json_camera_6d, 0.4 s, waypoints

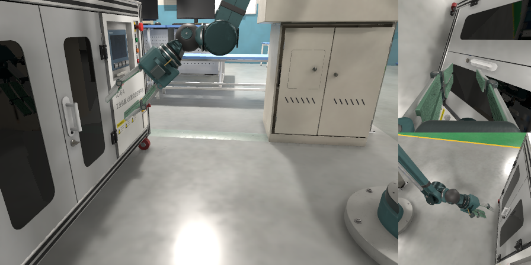R -254 -92 867, -73 68 9, -64 -62 -46, 67. Camera 713, 0 -93 -36
{"arm": {"position": [-0.254, -0.092, 0.867], "rotation": [0.252, 0.390, -0.886, -0.636, -0.623, -0.455], "gripper": 0.067}}

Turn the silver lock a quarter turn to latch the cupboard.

{"arm": {"position": [-0.245, -0.102, 0.866], "rotation": [0.250, 0.384, -0.889, -0.638, -0.625, -0.450], "gripper": 0.135}}
